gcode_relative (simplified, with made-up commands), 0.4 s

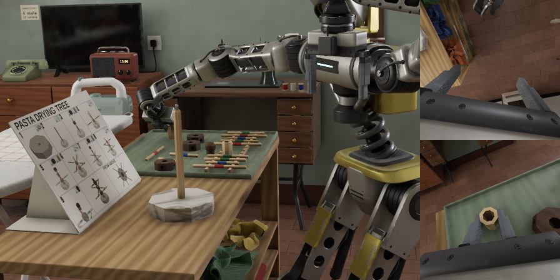R 289 -733 843, -57 -52 -64, -67 74 0, 29. L 300 345 1135, 0 0 -100, -42 91 0, 110. Base. Camera 1076 1549 1391, -37 -90 -24, -92 39 -4

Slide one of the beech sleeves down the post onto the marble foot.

T1 G91 G1 X7.2 Y30.6 Z49.1 A5.7 B-0.2 C4.9 S0.4
